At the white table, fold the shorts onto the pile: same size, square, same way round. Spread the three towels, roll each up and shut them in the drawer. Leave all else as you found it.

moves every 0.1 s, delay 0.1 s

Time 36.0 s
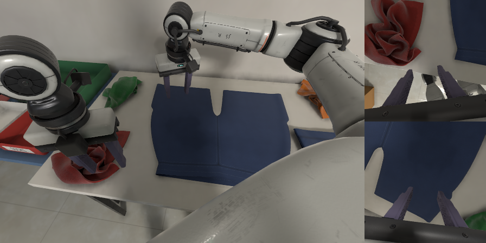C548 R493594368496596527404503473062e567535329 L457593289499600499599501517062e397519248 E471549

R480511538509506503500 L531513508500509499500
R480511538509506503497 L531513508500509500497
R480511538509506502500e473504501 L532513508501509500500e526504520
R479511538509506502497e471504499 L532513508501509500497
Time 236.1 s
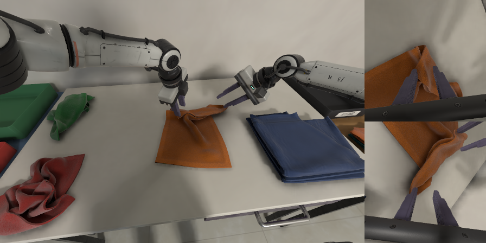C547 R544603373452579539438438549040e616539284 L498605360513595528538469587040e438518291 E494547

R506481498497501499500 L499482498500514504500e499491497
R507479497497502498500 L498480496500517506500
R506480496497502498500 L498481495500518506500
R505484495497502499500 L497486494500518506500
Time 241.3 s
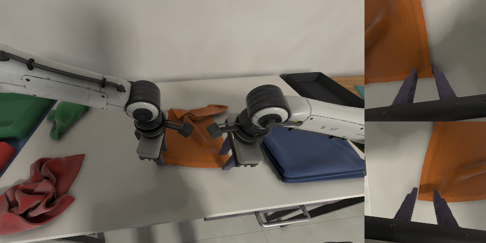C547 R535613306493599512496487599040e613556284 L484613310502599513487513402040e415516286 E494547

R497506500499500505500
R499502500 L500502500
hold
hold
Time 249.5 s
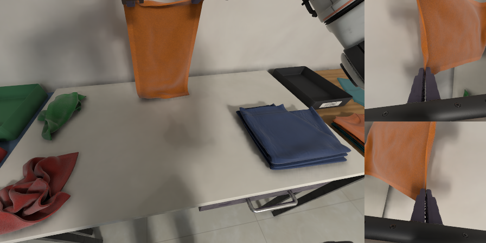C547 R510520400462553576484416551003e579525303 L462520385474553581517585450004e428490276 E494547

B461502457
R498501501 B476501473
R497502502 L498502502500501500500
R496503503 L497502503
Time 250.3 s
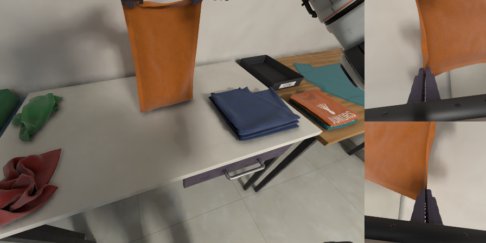C547 R510520400462553576484415551003e579525303 L462520385474553581516585450004e427490276 E494547

hold
hold
hold
hold
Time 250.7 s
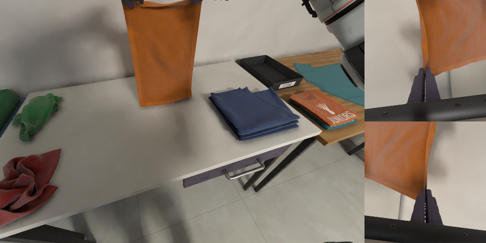C547 R510520400462553576484415551003e579525303 L462520385474553581516585450004e427490276 E494547

hold
hold
E501497
E506480
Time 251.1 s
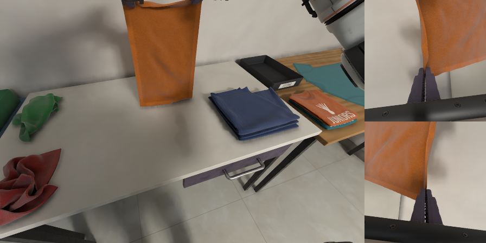C547 R510520400462553576484415551003e579525303 L462520385474553581516585450004e427490276 E494547

E513453
E519429
E521422
E516439
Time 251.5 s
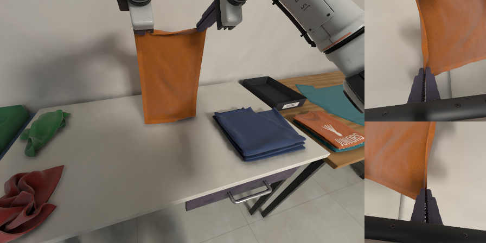C535 R519525398466553578486415552003e583530297 L470525385478553582514585449004e430495278 E497535

hold
hold
hold
hold
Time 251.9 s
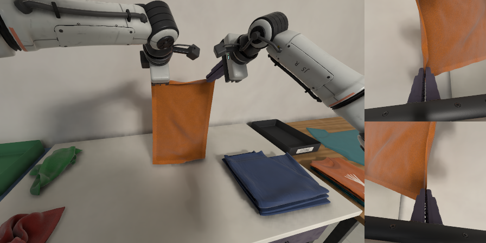C526 R526529396469553579489415552003e586534293 L477529385482553583512585449004e432499280 E500526

hold
hold
hold
hold
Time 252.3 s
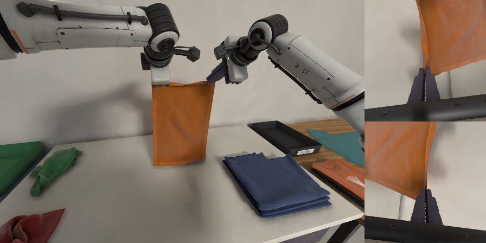C526 R526529396469553579489415552003e586534293 L477529385482553583512585449004e432499281 E500526

hold
hold
hold
hold
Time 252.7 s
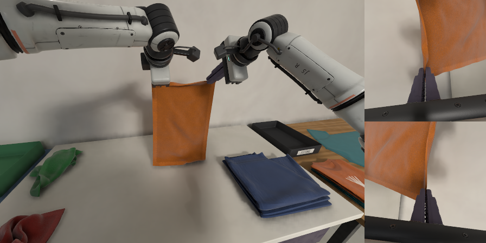C526 R526529396469553579489415552003e586534293 L477529385482553583512585449004e432499280 E500526

hold
hold
hold
R499491503501500500500 L499492503501500500500
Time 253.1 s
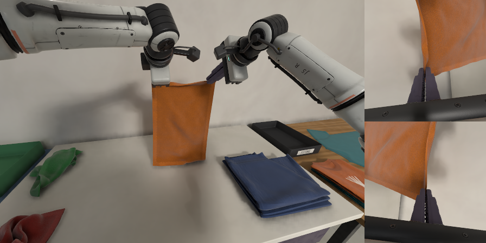C526 R526529396469553579489415552003e586534293 L477529385482553583512585449004e432499280 E500526

R498483506502500500500 L499484507502500501500
R497480510503499501500 L498481511503500501500
R497482515504499501500 L497483516504500501500
R496488521505500501500 L496488521504500501500
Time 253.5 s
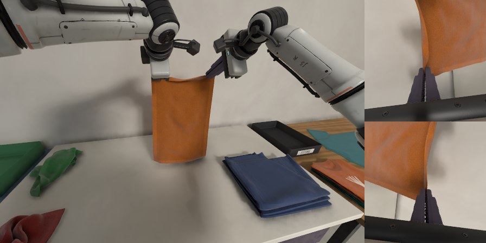C526 R525522400468550580489414549003e581530294 L476522389481550584511586451004e435500281 E500526

R494494524505500501500 L495494524505500501500
R494497527505500501500 L494496528506500501500
R494497530505500501500 L493497529506500502500
R494498527505501501500 L494498526505500501500
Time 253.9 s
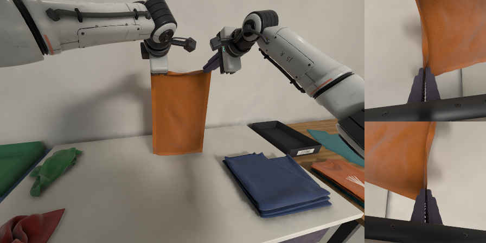C526 R523520411467544583490411543003e570527295 L474520400480545587510589456004e440505285 E500526

R495499520504501501500 L496499520504500501500
R498499511 L498499511
R500499502 L500500502
R502504494500500500500 L501505494e493494497
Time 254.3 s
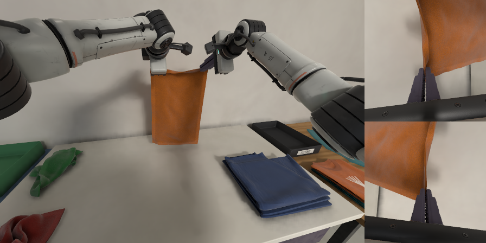C526 R521520418466541585491409540003e563525295 L472520407480541589509591460004e443508287 E500526

R504511488499500499500 L502510488499500499500e488491495
R505516482498500499500 L504515482498500499500
R505518477497500500500 L504518477497500499500
R505520475496500500500 L505518475497500500500
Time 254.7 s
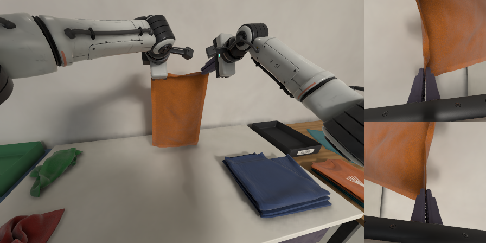C526 R522523413467542585490409541003e572531296 L473524402480542588510591459004e439505285 E500526

R505519474496500499500 L506518474496500499500
R506518474495500499500 L506517474495500499500
R506517473495499499500 L506516473495500499500e492493494
R505517473495499499500 L505517473495500499500e494493494
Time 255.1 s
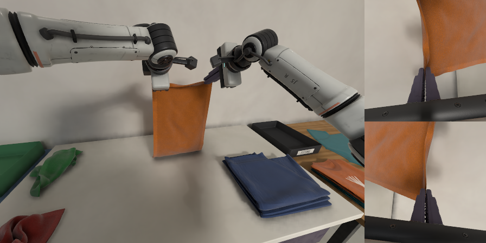C526 R525532402468547582490412546003e585538294 L476532391481547586510588454004e433502283 E500526

R505517474495500499500 L505518474495500499500e494495496
R505518476495500499500 L505518476495500499500e494497497
R505519476495500499500 L505520476496500499500e495497498
R506521476496500499500 L506520476496500500500
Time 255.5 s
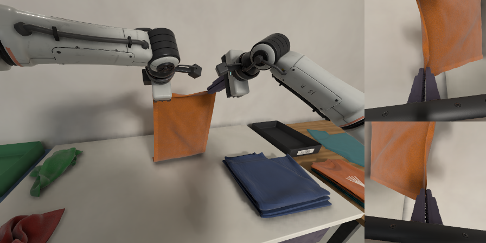C526 R527540389469553579488416552003e596542290 L479540378482554582512584448004e429499280 E500526

R506520476496500499500 L505520476496500500500
R505521477496499499500 L505521476496500499500
R504521477496499500500 L505522477496500499500
R505522478496500500500 L505522477495500499500
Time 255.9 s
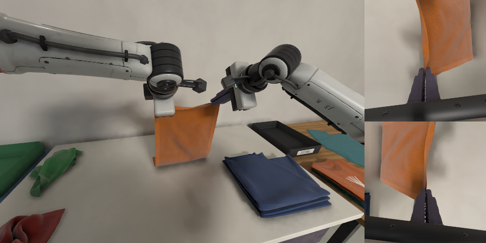C526 R530548380469557576487418556003e601546287 L481548369482557580512582444004e427499280 E500526

R505522478496500499500 L505522478495500499500
R505523478496500499500 L504522478496500499500e501500500
R505523478496500499500 L505523478496500500500e502499500
R505523479496500499500 L505523478496500500500e503501501
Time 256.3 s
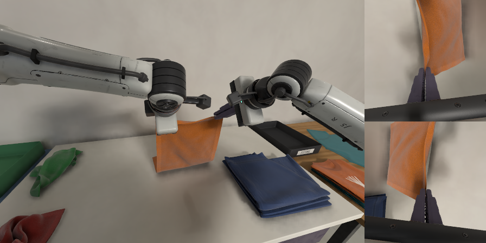C526 R532558370470561573487421560003e607550283 L483558359483562577514579440004e426500280 E500526

R504523480496500499500 L504524480496500499500
R503520484497500499500 L503520484496500499500
R502514489497500499500 L502514489
R501507494 L502508494
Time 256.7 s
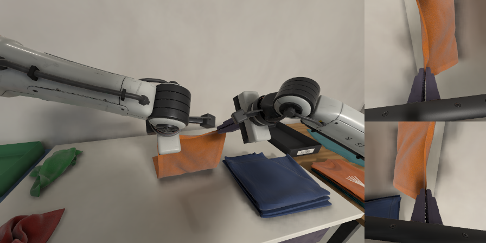C526 R534567362471565570486425564003e612554279 L485567351484566574514576436004e427501281 E500526

L501503498499500500500
hold
R500500500 L500500500499500500500
hold
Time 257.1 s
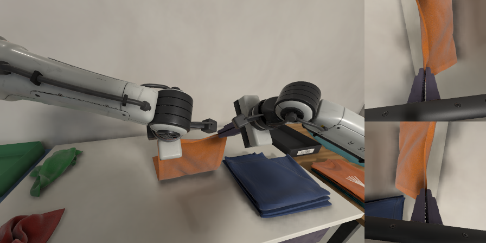C526 R534569360471566569485426565003e613554278 L485569349484567573514575435004e427501281 E500526

hold
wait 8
R501501499 L500500499
R502505494499499500500 L501505494498500499500
R502511488498499500500 L502511489497500499500
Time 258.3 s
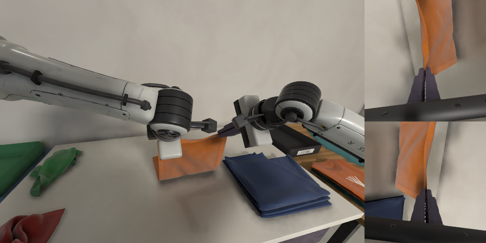C526 R534569360471567569485426565003e613555278 L485569349484567573514574435004e427501281 E500526

R503516482497500500500 L503516484497500499500
R504520479496500499500 L504519480496500499500
R505521477496500499500e511503488 L504521479496500499500
R505522477496500499500e511502487 L504522479495500500500e507502503
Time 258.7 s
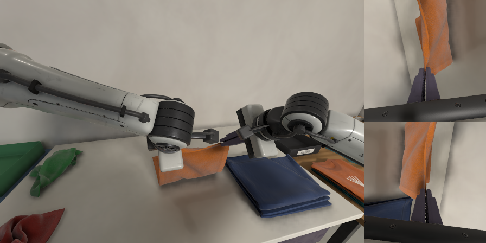C526 R535575353471569566484428568003e616556275 L486575343485570570515571432004e427503282 E500526

R505522477496500499500 L504522479495500500500
R504522477496500499500 L504521479496500499500
R504522478496500499500 L503522479496500499500
R504522478496500499500 L503521480495500499500
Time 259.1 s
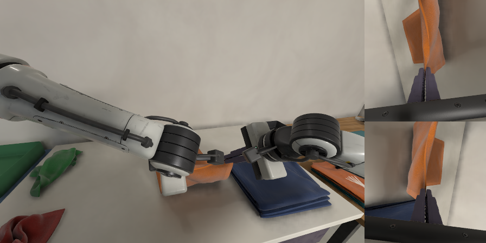C526 R537585343472573562484432572003e621558269 L488585334486574566516567428004e430504284 E500526

R505521478496500500500 L504521480495499499500
R504521478496499500500 L504522480496499499500
R504522477496499499500 L504522480496500499500
R504522477495500499500 L504522480496501499500
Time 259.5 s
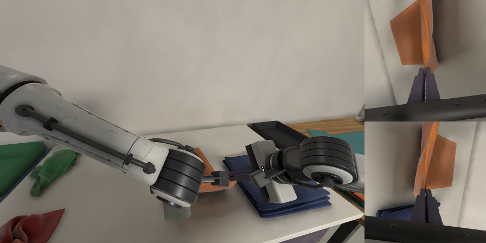C526 R540594334472576558483436575003e624561263 L490594325486578561518563424004e432508286 E500526

R504522478495500499500 L503522480495500499500e509507504
R504522478496500499500 L503522481495500499500
R504522477496500499500 L504522481496500499500
R504522478496500499500 L504522481496500499500
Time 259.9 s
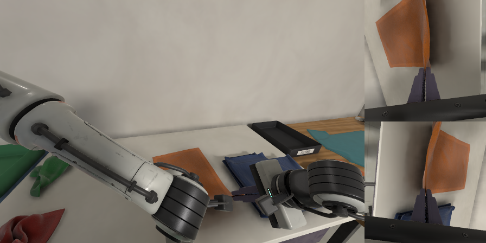C526 R541604324473580553482441579003e627562258 L491604317487582556518558420004e436511288 E500526

R504523479496500499500 L503522481496500499500
R504523478496500499500e507500488 L503523481496500499500
R503522479496500499500e506499490 L504523480496500499500
R504521481497500499500 L505522480496500500500
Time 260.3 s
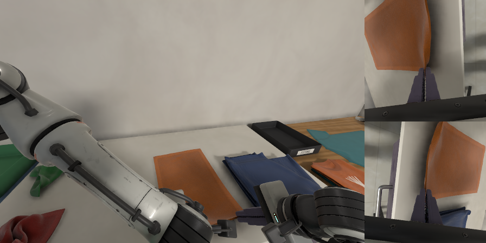C526 R543615313475584548481447583003e630563252 L493615307489585552519553417004e441518292 E500526

R503518484497500499500 L504518484497500500500
R503513489497500500500 L503513489497500499500
R501507494 L501507494
hold
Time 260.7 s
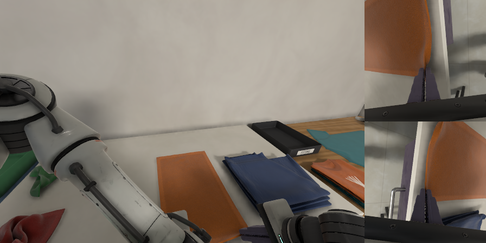C526 R545621307475586545481450584003e631564249 L495621301489587549519550415004e444522293 E500526

R500500500
hold
L500500500
hold
R500500500500500500531 L500500500500500500530
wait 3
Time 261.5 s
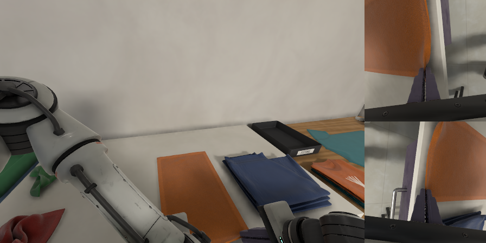C526 R545622307475586545481450585003e631564249 L495622301489587548519549415004e444522293 E500526

hold
L500500500500500500500
hold
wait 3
R502490498498500500500 L501490496498500500500
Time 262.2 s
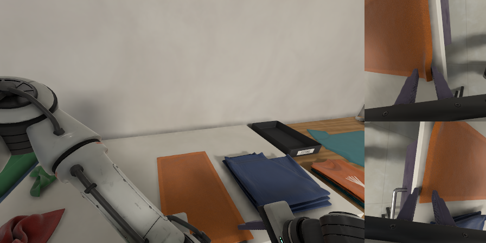C526 R545622307475586545481450585034e631564249 L495622301489587548519549415034e444522293 E500526

R503479496495500500500 L501480492497500499500
R505470496492500500500 L499471493496501498500e481481493
R507467499491500501503 L495467496495501498503e474479491
R509466504493501501500 L489466501495501497500e464481489
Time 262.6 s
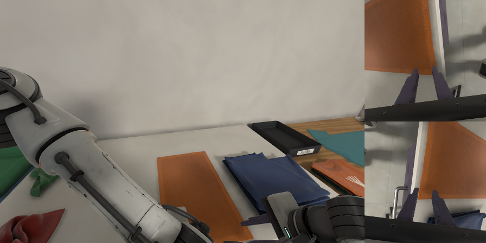C526 R546612306475589537481458589034e632558250 L495612298491589544520545413034e437515290 E500526

R510467508495502502504 L481468504496501497504
R511469512495502502500 L473469506496501496500
R513472514495502502506 L469471508497501496500
R512475514496502501500 L467474509497501497500
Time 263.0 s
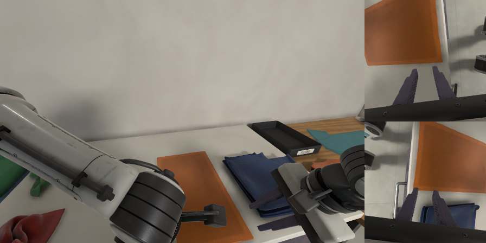C526 R551598310473591530484465592040e632554252 L486598300497592538520538410038e414510283 E500526

R511478513496503501500 L466477508497501497500
R509480511497503501500 L466480507498501497500
R507482510499503500500 L466483507500501498503e459506471
R507484510500504500500 L466484506501501498500e463507469
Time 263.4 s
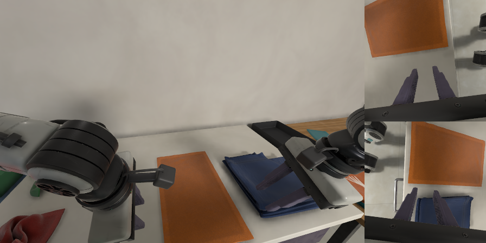C526 R555589314472592527488469594040e631553254 L473589303502594535521534408038e397512274 E500526

R507484510501504500500 L465484506
R506485509501504500500 L463486506500500499500
R506487509500504500500 L462488507500501498500
R505490509500503500500 L461489507501501498500
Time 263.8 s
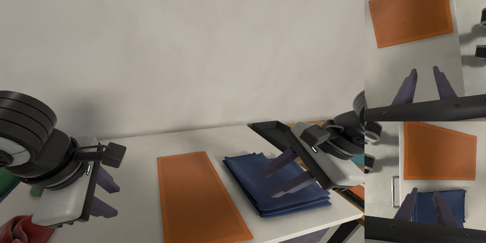C526 R558582319474592529493469595040e630551257 L457583305506593536520534408041e381517260 E500526

R504492508500503500500 L461491506501500498500
R503494506500503499500 L467494505
R503497505 L476497504500500499500
R502499503500501500500 L487499502
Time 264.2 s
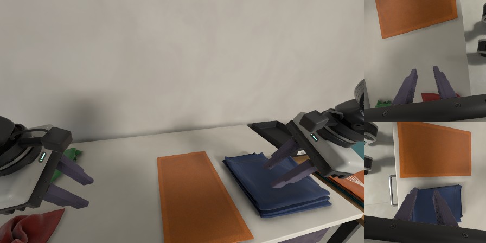C526 R560578322475592530498469595040e629550259 L441579308509593537521534408041e370527246 E500526

hold
hold
hold
E502501
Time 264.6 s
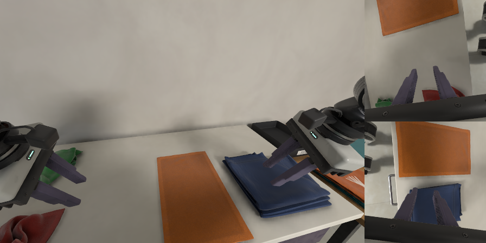C526 R560578323476592530499469595040e628550260 L438578308510593536521534408041e369529244 E500526

E519511
E548528
E576546
E590554
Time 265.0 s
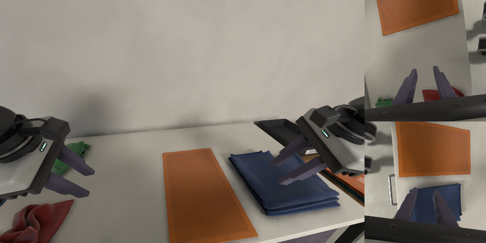C529 R571577315479592532509469595040e631548245 L448577315514593535510534407041e372527259 E506530

E581549
E554533
hold
hold
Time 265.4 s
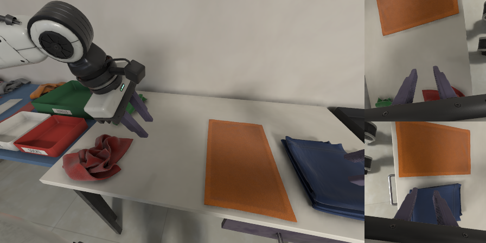C541 R596572290490592537539469587040e631543204 L479572328524593529480534408041e389523299 E525541

hold
hold
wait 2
B500500501
B500500506
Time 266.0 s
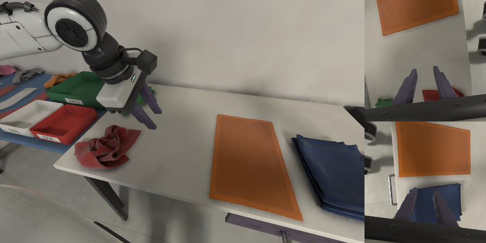C541 R597572288491592538541469586040e630543201 L481572329525593529478534409041e390522301 E526541

B500500517
B500500529
R499500501 L499500500 B500500541
R499500501 B500500551
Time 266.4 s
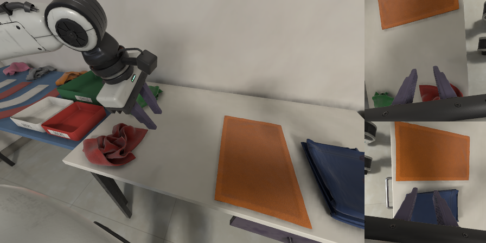C541 R597572288491592538541469586040e630543199 L481572329525593529478534408041e392522303 E526541

R499500501 L499500500 B500500560
B500500567
L499500500 B500500573
B500500576
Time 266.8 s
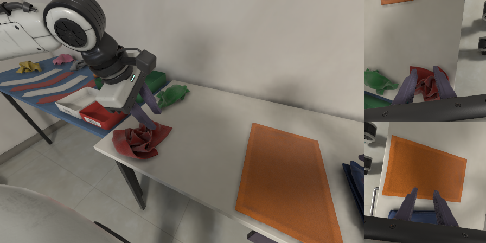C541 R597572288491592537541469586040e630543202 L480572329525593529478534409041e390523301 E526541

B500500577
B500500576
B500500574
B500500569
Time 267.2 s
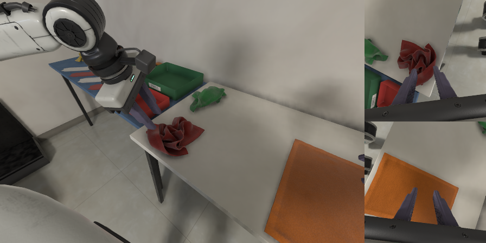C541 R597572288491592537541469586040e630543202 L480572329525593529478534409041e390523301 E526541

B500500562
R500500500 B500500553
B500500544
L501500500 B500500533
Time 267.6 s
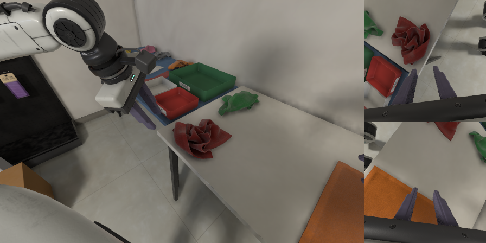C541 R597572288491592537541469586040e630543200 L480572329525593529478534409041e392523302 E526541

R501500499 B500500521
L501500500 B500500509
R501500499 L501500500
L501500500
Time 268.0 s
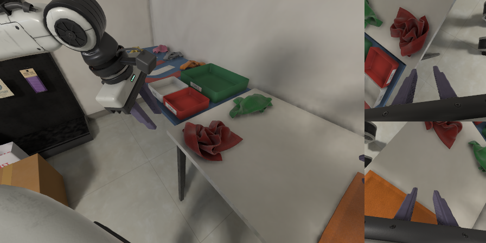C541 R597572288491592537540469586040e630543202 L481572329525593529478534409041e390522301 E526541

hold
hold
R491501505499499499500
R481503511498498499500
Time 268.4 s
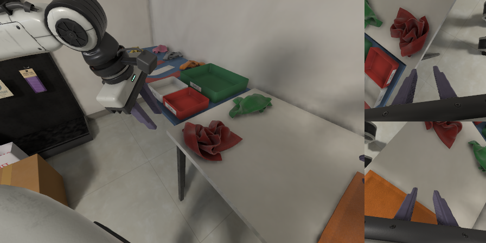C541 R597572288491592537540469586040e630543202 L481572329525593529478534408041e390522301 E526541

R472505516497498498500
R467506518496497498500
R465507520496497497500
R465508520496497497500
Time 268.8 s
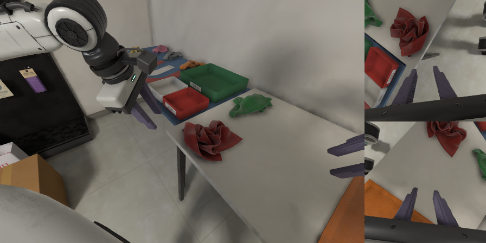C541 R584574295492594532536472589040e628543216 L481572329525593529478534409041e391522301 E526541

R465509519496497498500
R466510519496497498500
R467511519496497498500
R467511519496496498500
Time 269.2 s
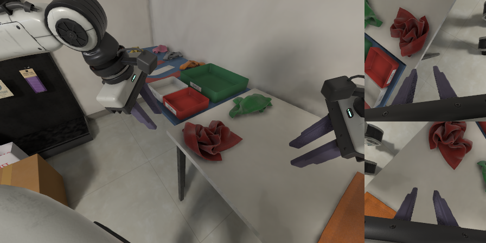C541 R569578304495597526531477592040e621543234 L481572329525593529478534409041e391522301 E526541

R467512519497495498500
R467513519498495497500
R468514519498495497500
R468515519498494498500
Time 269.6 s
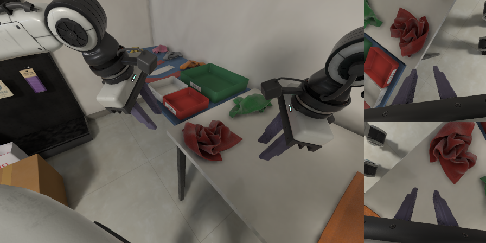C541 R554584312497598520524481595040e610543249 L481572329525593529478534409041e391522301 E526541

R468517519498494498500
R469519518498494498500
R469520518498494498500
R470520517498495498500
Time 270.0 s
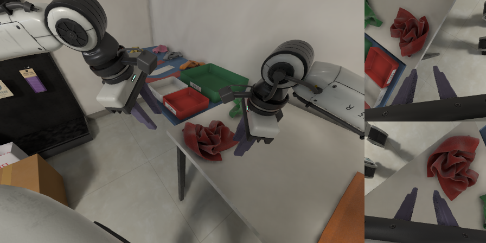C541 R539593321499599515513485598040e594544262 L481572329525593529478534409041e391522301 E526541

R476517514499496498500
R484512510500497498500
R492506506500498499500
hold
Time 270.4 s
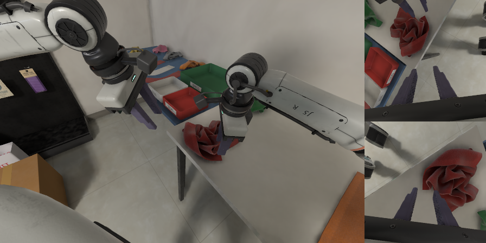C541 R532598325502599514508486599040e586545266 L481572329525593529478534409041e391522301 E526541

R500500500
hold
R500501500
R501506500501499500500
